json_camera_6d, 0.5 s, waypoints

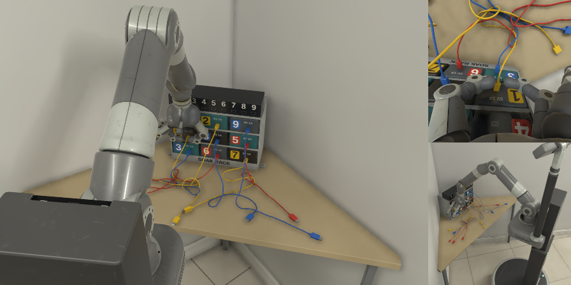R -101 -4 1432, 1 69 72, -99 -9 10, 15, tips 0 -20 158, 30 124 157, 0 18 160, -30 125 157. Base. Camera 955, -1 -81 -59
{"arm": {"position": [-0.101, -0.004, 1.432], "rotation": [-0.131, 0.714, -0.687, -0.991, -0.087, 0.099], "gripper": 0.015, "thumb": [0.000, -0.020, 0.158], "index": [0.030, 0.124, 0.157], "middle": [0.000, 0.018, 0.160], "ring": [-0.030, 0.125, 0.157]}, "base": [0.000, 0.000, 0.000]}

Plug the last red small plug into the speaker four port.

{"arm": {"position": [-0.133, -0.011, 1.391], "rotation": [0.017, 0.706, -0.708, -1.000, 0.001, -0.023], "gripper": 0.016, "thumb": [0.000, -0.020, 0.158], "index": [0.030, 0.125, 0.157], "middle": [0.000, 0.019, 0.160], "ring": [-0.030, 0.125, 0.156]}, "base": [0.000, 0.000, 0.000]}
